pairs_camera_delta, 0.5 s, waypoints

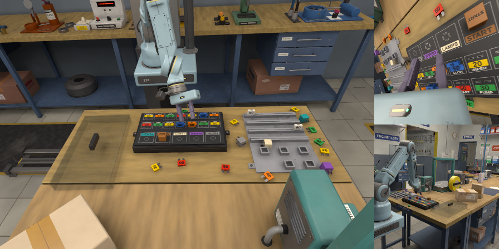R -16 -24 830, 21 98 -1, -89 19 42, 34. Base. Camera 1485, -5 -75 -66

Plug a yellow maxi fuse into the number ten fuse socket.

position x=-60 y=+48 z=-53 rotation rx=+29.4 ry=+16.3 rz=-4.7 | base forward=+0 left=+0 turn_left=+0.0
